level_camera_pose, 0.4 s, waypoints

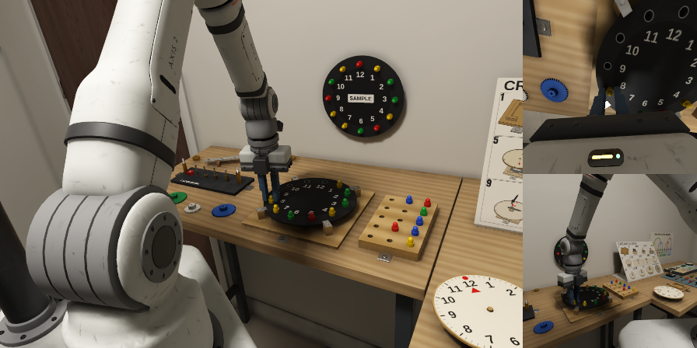R -34 426 770, 0 100 0, 95 0 -31, 16. Base. Camera 475, -6 43 90, 99 13 0
R492606443500600500595500469016 B500500500

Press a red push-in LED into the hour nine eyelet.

R500600437500600500595500468019
